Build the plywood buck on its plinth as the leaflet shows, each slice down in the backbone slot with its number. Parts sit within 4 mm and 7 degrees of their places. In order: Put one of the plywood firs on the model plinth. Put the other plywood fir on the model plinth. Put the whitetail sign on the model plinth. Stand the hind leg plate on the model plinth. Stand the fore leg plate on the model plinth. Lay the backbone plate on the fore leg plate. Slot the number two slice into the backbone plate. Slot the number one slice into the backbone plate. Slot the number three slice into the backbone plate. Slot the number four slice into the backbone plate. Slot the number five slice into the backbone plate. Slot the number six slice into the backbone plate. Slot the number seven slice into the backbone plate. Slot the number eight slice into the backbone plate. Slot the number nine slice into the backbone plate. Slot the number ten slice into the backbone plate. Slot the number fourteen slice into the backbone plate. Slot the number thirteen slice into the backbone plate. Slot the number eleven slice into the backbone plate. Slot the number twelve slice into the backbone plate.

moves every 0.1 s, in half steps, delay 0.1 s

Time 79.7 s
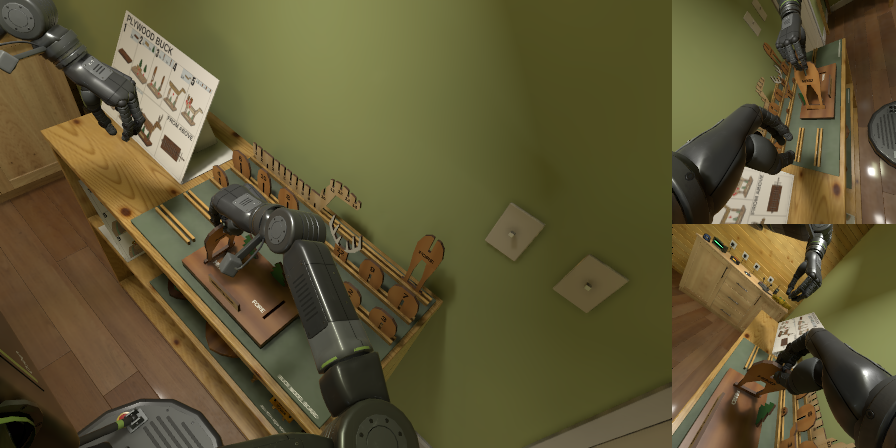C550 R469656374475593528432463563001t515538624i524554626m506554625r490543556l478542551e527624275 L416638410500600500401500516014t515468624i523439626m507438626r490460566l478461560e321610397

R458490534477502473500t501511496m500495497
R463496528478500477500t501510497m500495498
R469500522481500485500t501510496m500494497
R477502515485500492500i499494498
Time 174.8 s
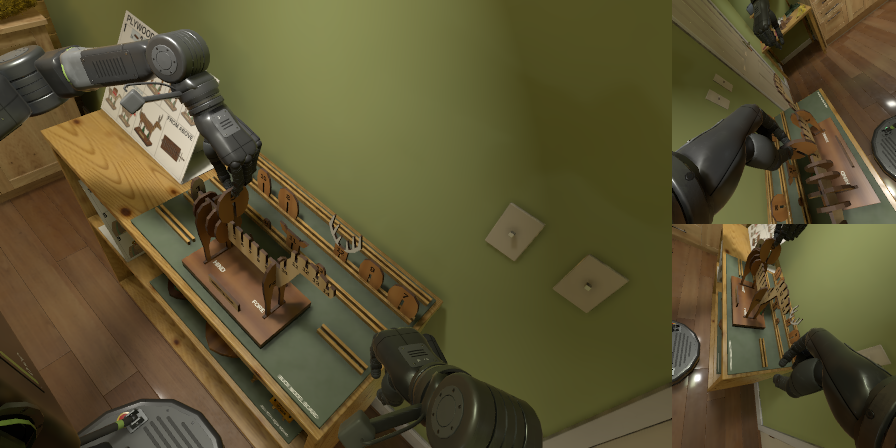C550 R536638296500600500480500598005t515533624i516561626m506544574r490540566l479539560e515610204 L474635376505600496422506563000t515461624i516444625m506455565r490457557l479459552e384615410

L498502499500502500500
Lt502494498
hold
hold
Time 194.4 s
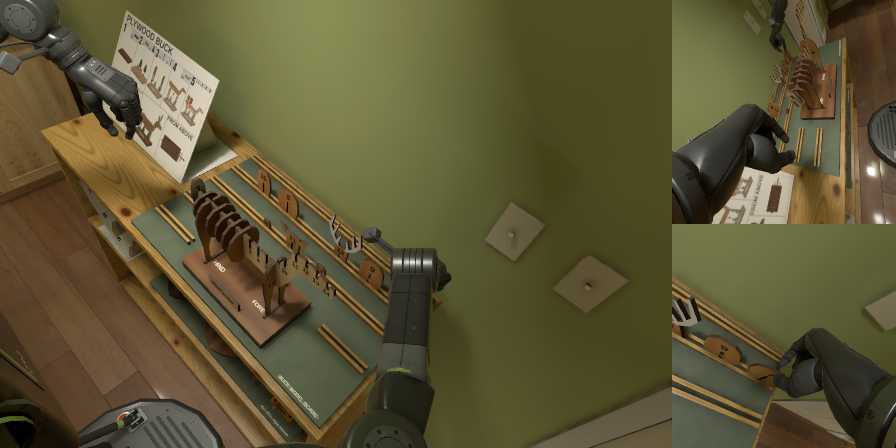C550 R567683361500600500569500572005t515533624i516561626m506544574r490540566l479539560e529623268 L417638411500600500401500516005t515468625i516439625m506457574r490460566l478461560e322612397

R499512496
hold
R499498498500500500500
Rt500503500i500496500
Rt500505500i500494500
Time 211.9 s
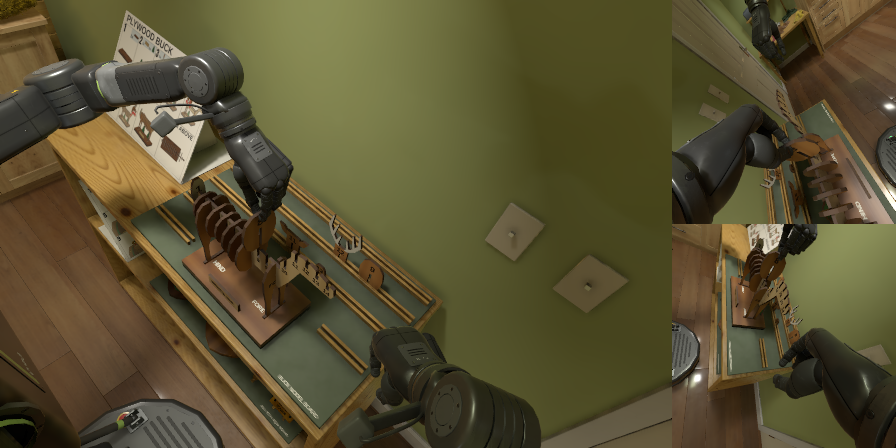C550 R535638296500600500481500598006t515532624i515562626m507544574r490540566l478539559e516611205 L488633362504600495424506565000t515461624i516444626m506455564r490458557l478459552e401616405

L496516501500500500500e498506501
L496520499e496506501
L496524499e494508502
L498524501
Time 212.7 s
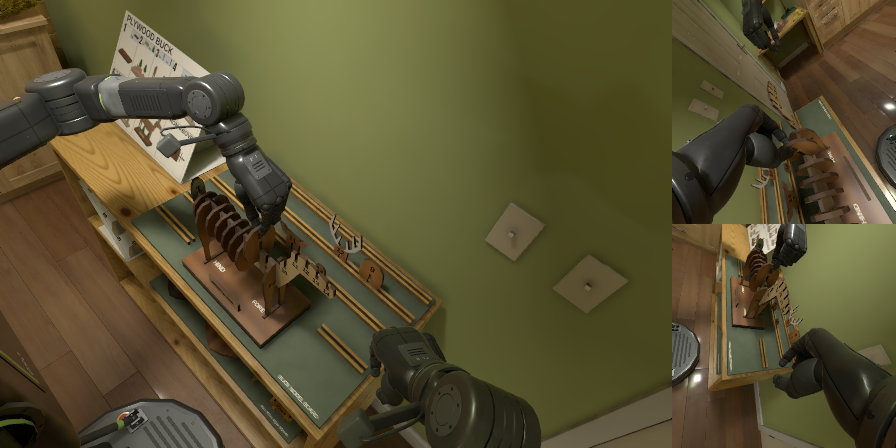C550 R535638296500600500481500598006t515532624i515562626m507544574r490540566l478539559e516611205 L488643362504600495424506564000t515461625i516445626m506455564r490458558l478459552e399620405

hold
hold
L498504499502502499500
L498512499502506501500
L498518499
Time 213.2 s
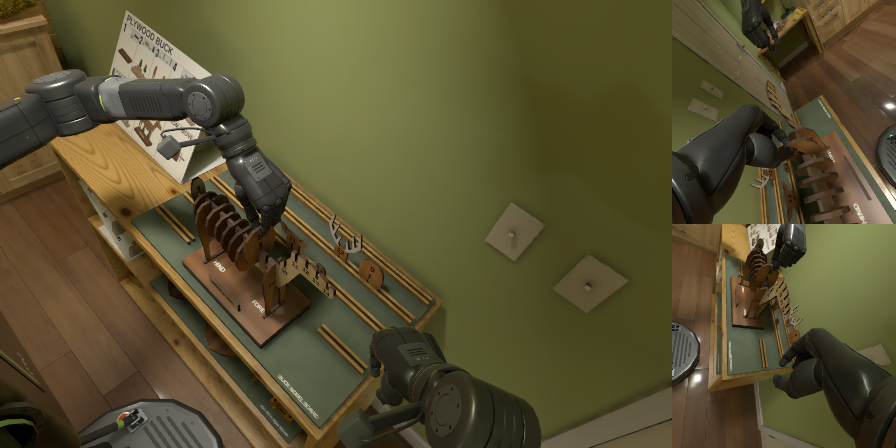C550 R535638296500600500481500598006t515532624i515562626m507544574r490540566l478539559e516611205 L488643362504600495424506565000t515461625i516445626m506455564r490458558l478459552e399621405

L498520499
L496524499
L496526501
L496526501
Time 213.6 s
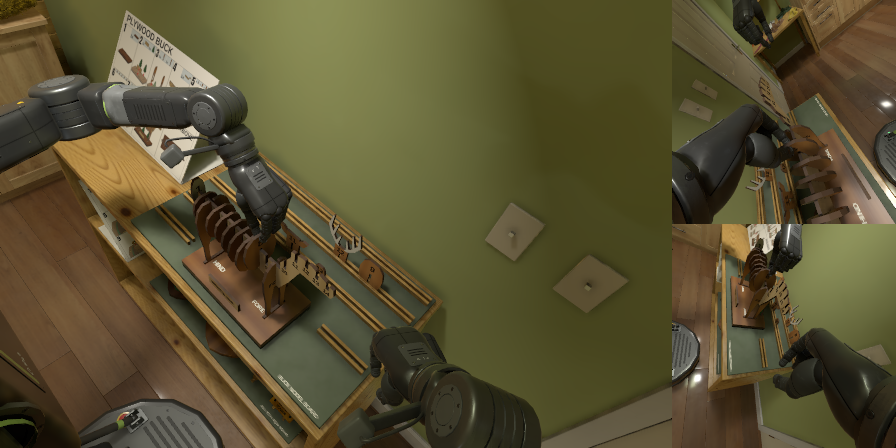C550 R535638296500600500481500598006t515532624i515562626m507544574r490540566l478539559e516611205 L488648362503600496426505567000t515461625i516445626m506455564r490458558l478459552e399623405

L498522499
L498518499
L498514499t501493498i501507498
L496508501t500498499i500502499
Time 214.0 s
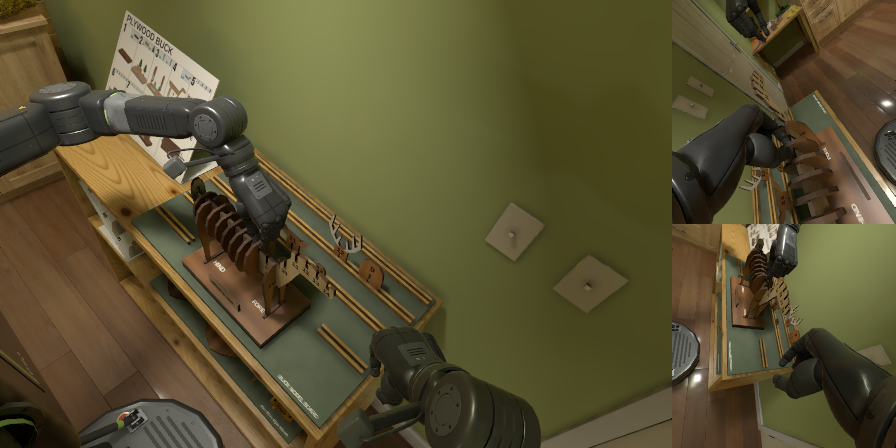C550 R535638296500600500481500598006t515532624i515562626m507544574r490540566l478539559e516611205 L488653362503600496426505567000t515461625i516445626m506455564r490458558l478459552e399626405

L496502501t500501500i500499500
Lt500502500i500499500
Lt500503500i500499500
Lt500504500i500498499
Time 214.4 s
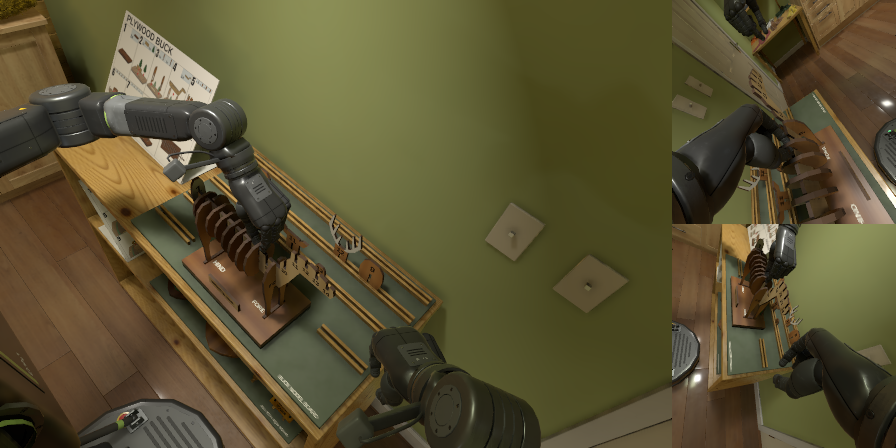C550 R535638296500600500481500598006t515532624i515562626m507544574r490540566l478539559e516611205 L488654362503600496426505566000t515462624i516443626m506455564r490458558l478459552e398627405

Lt500507500i499495499m500500502r500501501l500500501
Li499496500m500502504r500500503l500500503
Lt500506500i500498500m500500503r500500504l500501503
Lt500505501m500502504r500500504l500500503
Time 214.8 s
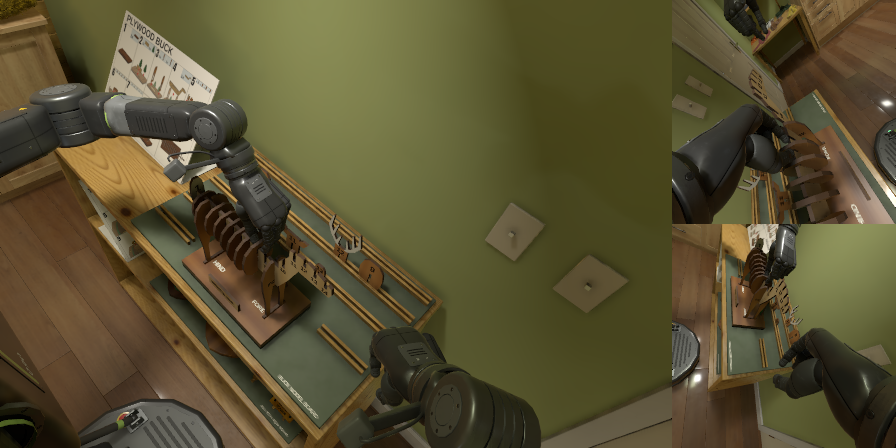C550 R535638296500600500481500598006t515532624i515562626m507544574r490540566l478539559e516611205 L488654362503600496425505566003t515466624i515439625m506456567r490458560l478459554e398627405

Li500501500m500502504r500500503l500500502
Lm500501504
Lt500503501r500500502l500500502
Lm500499502
hold
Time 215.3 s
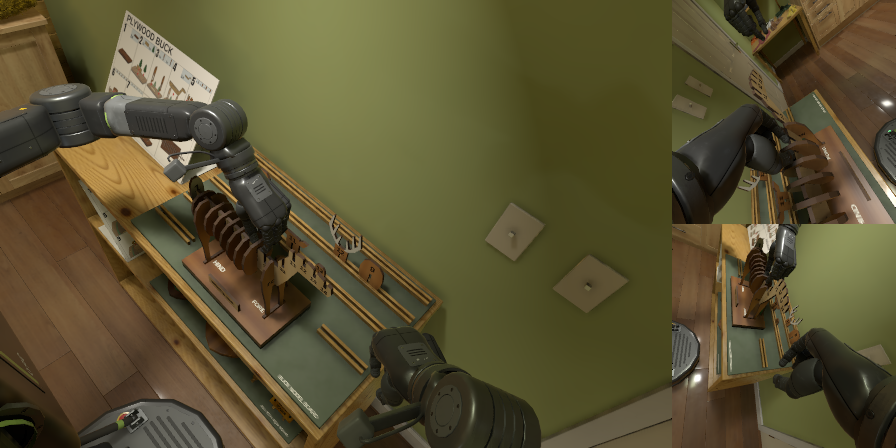C550 R535638296500600500481500598006t515532624i515562626m507544574r490540566l478539559e516611205 L488654362503600496426505567004t515467624i516440625m506458572r490458564l478459558e398627405

R497498505500502500500 L496498501t500504501i500499500m500499502r500501501l501501501
R500500521501506502500 L496480501
R506504540501512504500 L491460505500498500500r500501501
R510512560501518504500 L468456520500492500500t500499500r500501501l501501501
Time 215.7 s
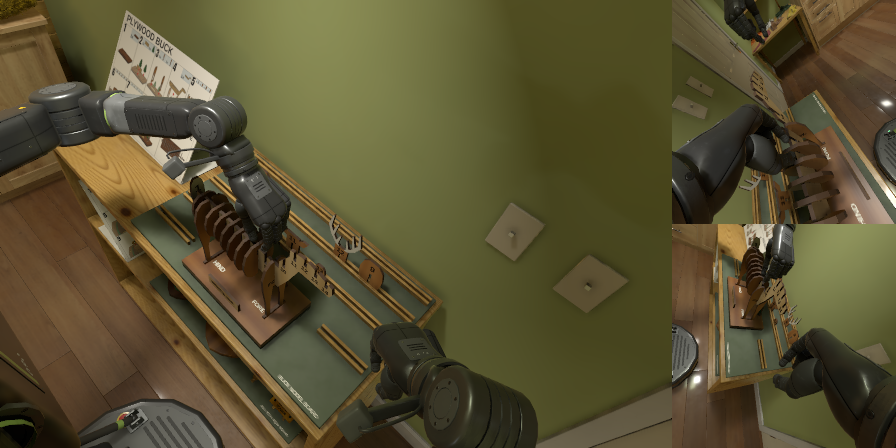C550 R536638299499600500484500599006t515532624i515562626m507544574r490540566l478539559e516611206 L488652362503600496425505566008t515470625i516439625m506457574r490459565l478460559e399626405

R512522574502524506500e529502546 L443464538500486500500t500498500e441478524
R512528586502528508500 L421468551501484502500
R514532594504530507500 L413470558501482502500t500498500
R515536596504532507500 L411472558501480502500
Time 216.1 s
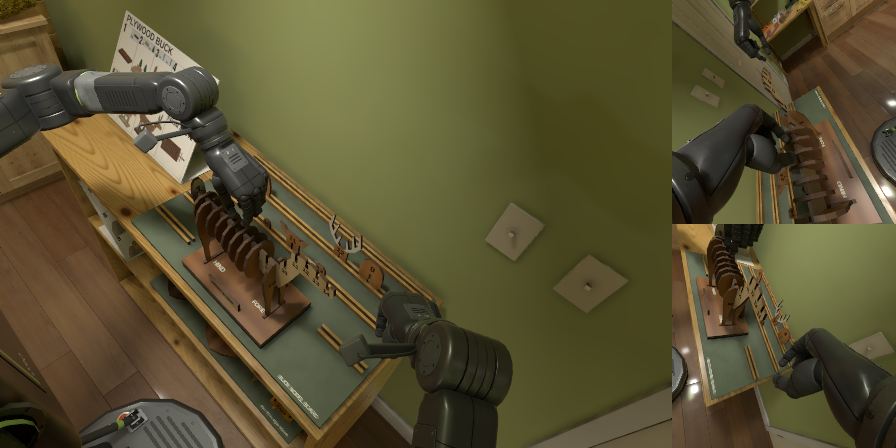C550 R539643316494600502502498600006t515532624i515562626m507544574r490540566l478539559e522612216 L476644371503600497419504559006t515469625i516439625m506456574r490460566l479461560e388622409

R518538595504532507500 L412474556501480502500
R518540593504532507500 L412476556501482502500
R518542593502532508500 L411478558501482502500e401482499
R517542591502532506500 L411480558501480504500
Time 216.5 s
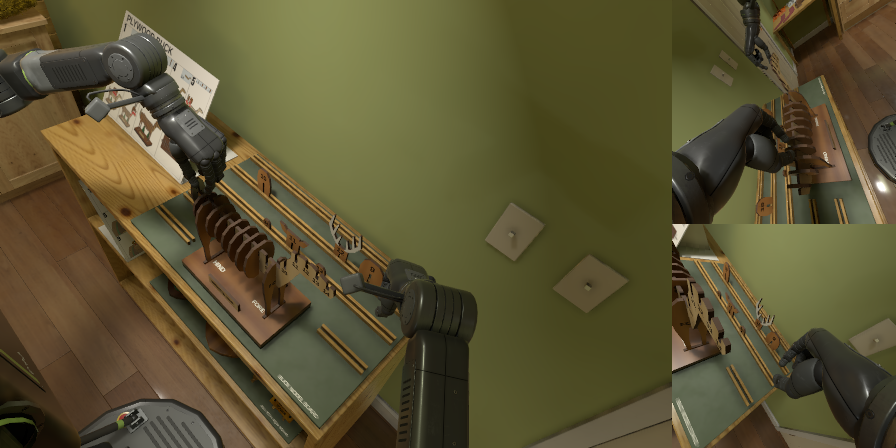C550 R543652336488599506525497597006t515532624i515562626m507544574r490540566l478539559e528615232 L457639383503600497412504546005t515467625i516439625m506456574r490460566l479461560e367620412

R516544593504532505500 L411480558501480504500
R515546592504532507500 L411484556501482502500
R517546589504532507500e502514583 L411486558501482502500
R517548585504530507500 L412490556501480502500
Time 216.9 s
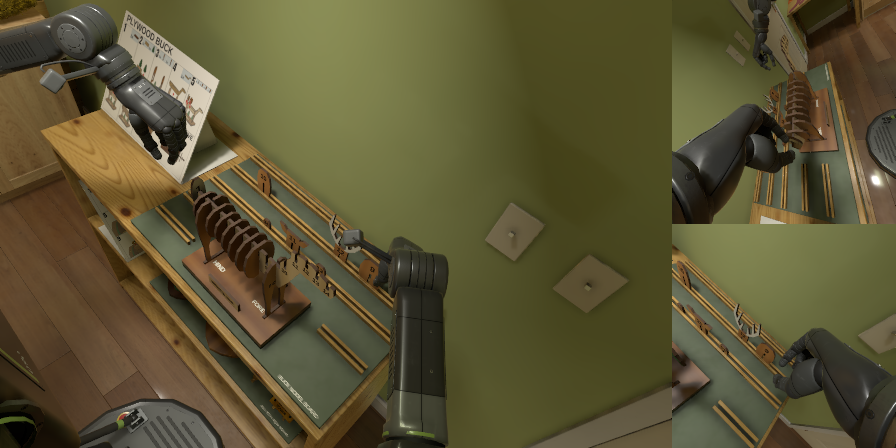C550 R546662356484598510546498589006t515532624i515562626m507544574r490540566l478539559e531619249 L439636396502600498406502533005t515467625i516439625m506456574r490460566l479461560e346616409

R517550583504530507500 L416492555501480504500
R515550569504528505500 L425496548502484501500
R512546555501524504500 L435504541501486502500
R509540535501518504500 L456512526501490502500
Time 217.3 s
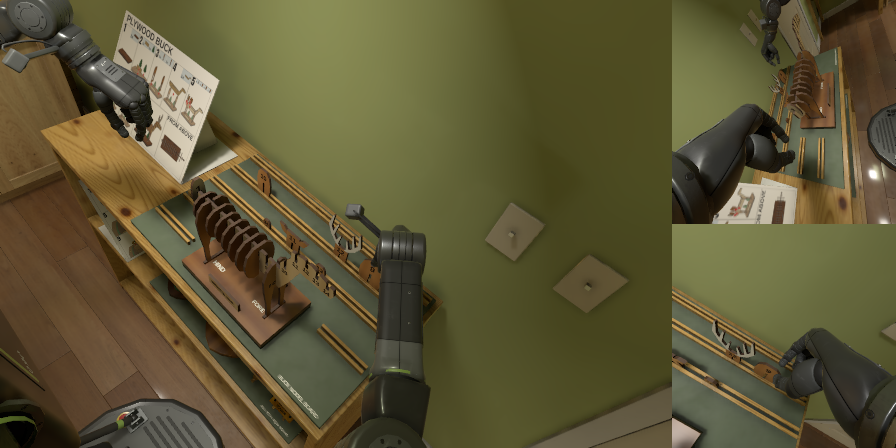C550 R549673373482597515563500577006t515532624i515562626m507544574r490540566l478539559e529623267 L421635408501600499402501520005t515467625i516439625m506456574r490460566l479461560e329614401

R506534521503514503500 L472518517501492502500
R504518507 L487514506
R502504499
hold
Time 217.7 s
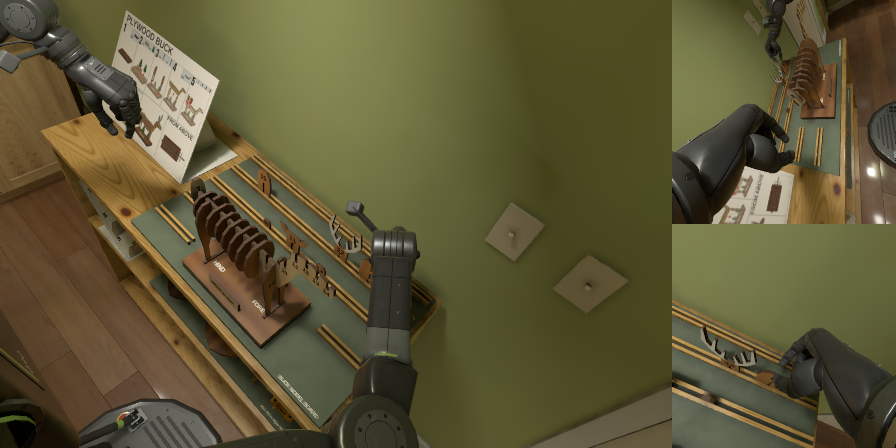C550 R550679377481597518569500572006t515532624i515562626m507544574r490540566l478539559e527627273 L416638411500600499401500516005t515467625i516439625m506456574r490460566l479461560e322614397

hold
R499498498
hold
R501498498 L501496496
R503498495 L503496495
hold
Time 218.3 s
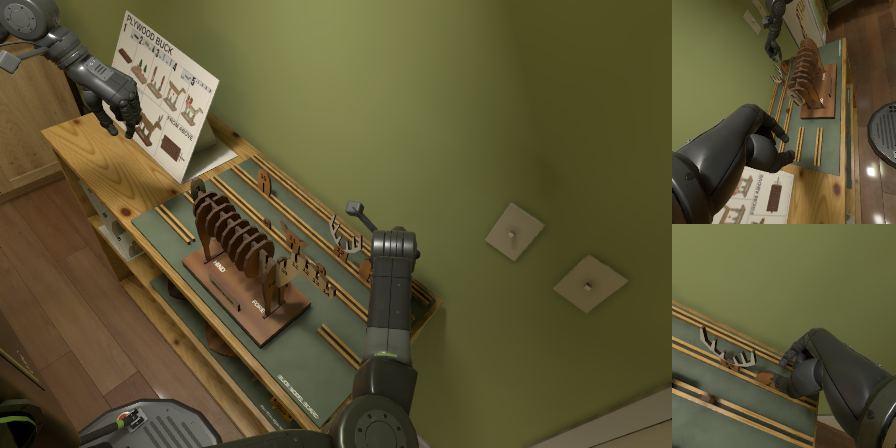C550 R550679377481597518569500572006t515532624i515562626m507544574r490540566l478539559e527627273 L416638411500600499401500516005t515467625i516439625m506456574r490460566l479461560e322614397

hold
hold
R499514496500502500500
R501528496498502501500
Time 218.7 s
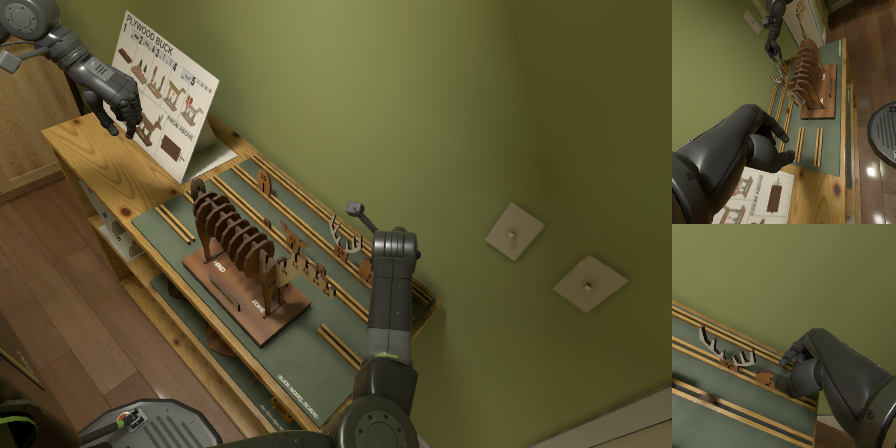C550 R550679377481597518569500572006t515532624i515562626m507544574r490540566l478539559e527627273 L417638411500600499401500516005t515467625i516439625m506456574r490460566l479461560e322614398

R499532496
R499524498
R499514498
R501502498
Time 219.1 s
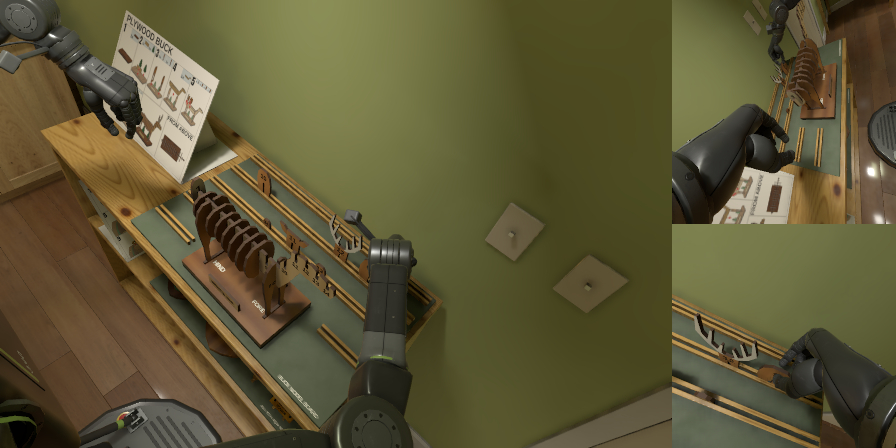C550 R550685377481597517570501572006t515532624i515562626m507544574r490540566l478539559e526630274 L417638411500600499401500516005t515467625i516439625m506456574r490460566l479461560e322614398

R501498496
Rt500502500i500496500
Rt500504500i501494500
Rt500504500i501494500
Rt500504500i501494500
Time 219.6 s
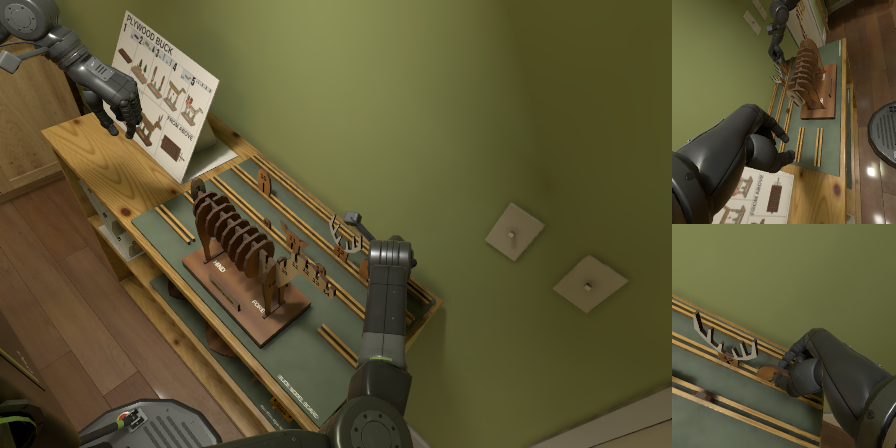C550 R550685377481597517570501572001t515535624i516557626m507544574r490540566l478539559e526630274 L417638411500600499401500516005t515467625i516439625m506456574r490460566l479461560e322614398

Rt500504500i501494499
Rt500501500i500497499
Rt500504498i500494498r500500499
Rt501508497i501492497m500500497r500500497l501500497
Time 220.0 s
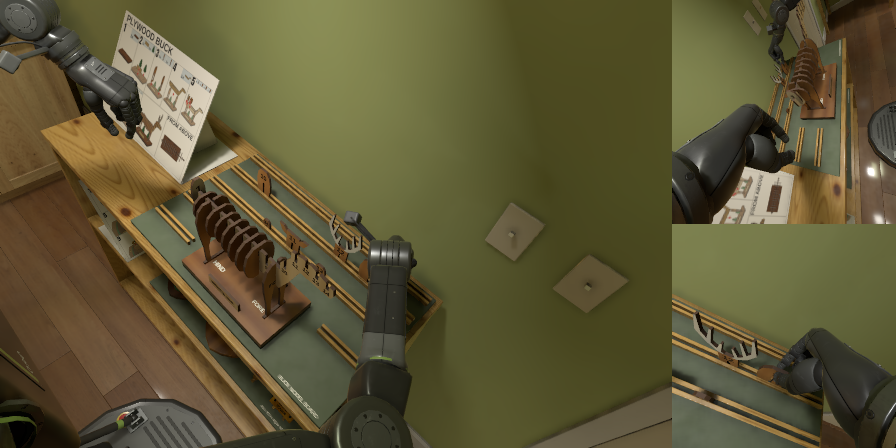C550 R550685377481597517570501572000t515536625i516554626m507544574r490540566l478539559e526630274 L417638411500600499401500516005t515467625i516439625m506456574r490460566l479461560e322614398

hold
Rm500500497r500500497
Rm500500497r500500497l501501498
Rm500500497l501501498
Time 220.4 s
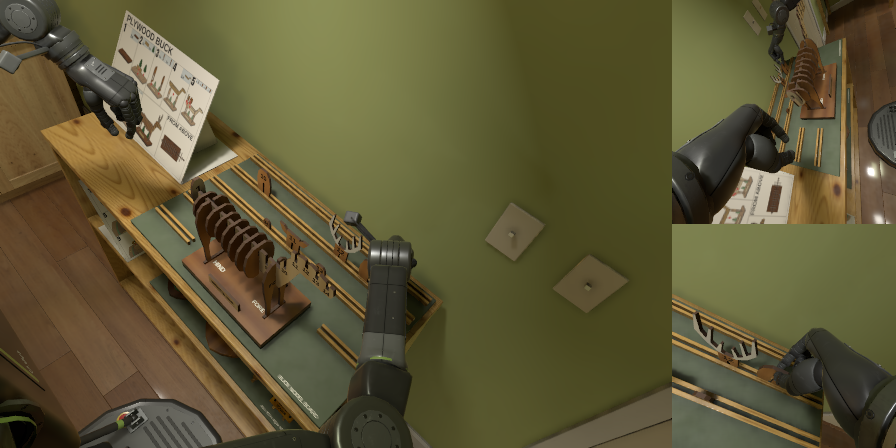C550 R550685377481597517570501572000t515537624i516553626m507544570r490540562l479539556e526630274 L417638411500600499401500516005t515467625i516439625m506456574r490460566l479461560e322614398

Rm500500497r500500497l500501498
R499494498
R499476498m500500497r500501498l500501498
R498454499500498500500
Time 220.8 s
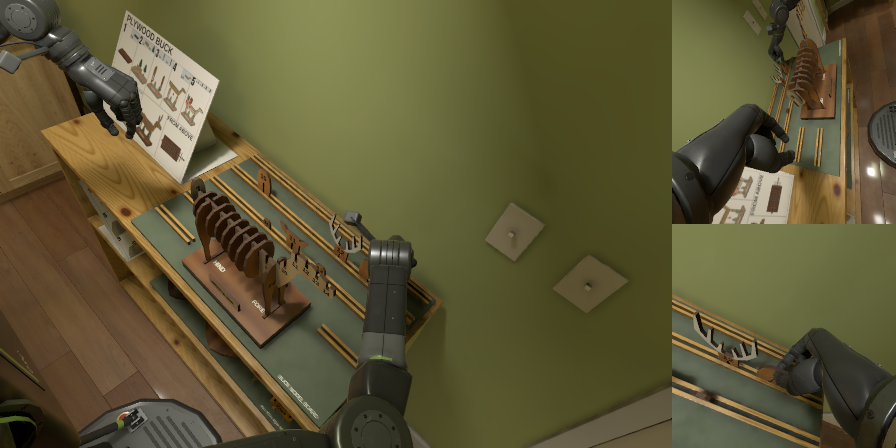C550 R550685377481597517570501572000t515537624i516553626m507544567r490540559l479540554e526630274 L417638411500600499401500516005t515467625i516439625m506456574r490460566l479461560e322614398

R490436495502484499500e509466487
R478430490502470499500r500501499e510466484
R469424487502464499500
R460426485500462500500
